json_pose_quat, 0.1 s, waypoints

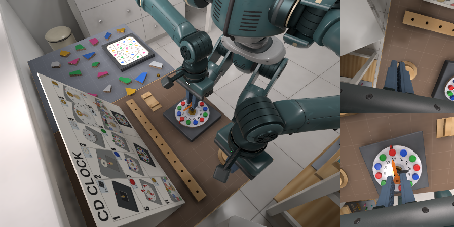R 413 73 847, 1 -1 -100, -9 -100 1, 14. L 509 289 858, 1 0 -100, -17 -99 -1, 3. Base. Camera 719 321 1332, -38 -45 -81, -71 70 -6
{"right": {"position": [0.413, 0.073, 0.847], "rotation": [0.004, 0.999, -0.045, 0.005], "gripper": 0.014}, "left": {"position": [0.509, 0.289, 0.858], "rotation": [0.002, -0.996, 0.086, -0.005], "gripper": 0.003}, "base": [0.000, 0.000, 0.000]}

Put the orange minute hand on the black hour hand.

{"right": {"position": [0.413, 0.073, 0.846], "rotation": [0.004, 0.999, -0.044, 0.005], "gripper": 0.000}, "left": {"rotation": [0.000, -0.996, 0.085, -0.004], "gripper": 0.007}}
